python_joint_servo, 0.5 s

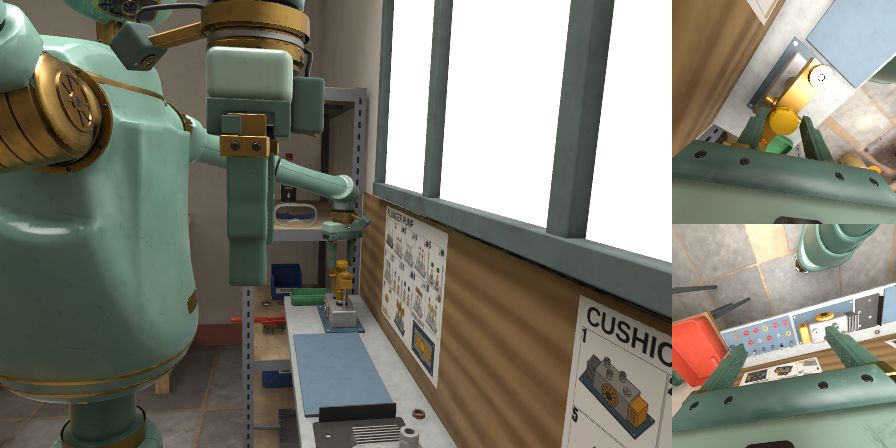R joints 17 137 -17 130 150 -76 39, 277 -401 414, 0 0 -100, 0 100 0, 110. L joints 69 68 -81 71 111 -88 147, 455 534 165, 1 1 -100, -88 -47 -1, 47. Torso joints 436. Base. Camera 299 -715 480, 11 98 -16, 99 -10 3
right.servo_j([0.300, 2.384, -0.298, 2.269, 2.617, -1.334, 0.689])
right.gripper.move(0.110)
left.servo_j([1.211, 1.181, -1.421, 1.239, 1.941, -1.534, 2.567])
left.gripper.move(0.047)
torso.move(0.436)
base.move(0.000, 0.000, 0.000)

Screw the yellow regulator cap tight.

right.servo_j([0.299, 2.384, -0.297, 2.269, 2.617, -1.334, 0.689])
left.servo_j([1.161, 1.178, -1.346, 1.244, 1.917, -1.559, 1.819])
left.gripper.move(0.027)
